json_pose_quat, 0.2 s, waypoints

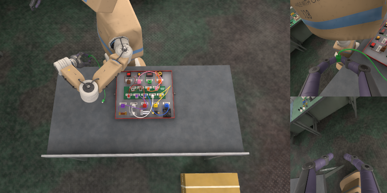R 465 -351 283, 59 2 -80, -53 -74 -41, 27, tips 0 -22 146, 0 22 146. L 230 125 242, -59 -48 -64, -41 87 -27, 8, tips 0 13 146, 0 -12 146. Base. Camera 132 910 1437, -12 -32 -94, -94 35 0
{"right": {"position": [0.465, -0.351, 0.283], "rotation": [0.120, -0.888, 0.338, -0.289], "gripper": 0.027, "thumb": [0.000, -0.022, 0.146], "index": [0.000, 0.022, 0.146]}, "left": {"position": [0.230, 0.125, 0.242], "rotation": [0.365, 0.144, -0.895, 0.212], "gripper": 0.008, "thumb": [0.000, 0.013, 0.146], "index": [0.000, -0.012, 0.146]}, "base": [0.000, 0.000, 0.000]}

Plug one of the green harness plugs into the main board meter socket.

{"left": {"gripper": 0.000, "thumb": [0.000, 0.001, 0.140], "index": [0.000, 0.007, 0.137]}, "base": [0.000, 0.000, 0.001]}
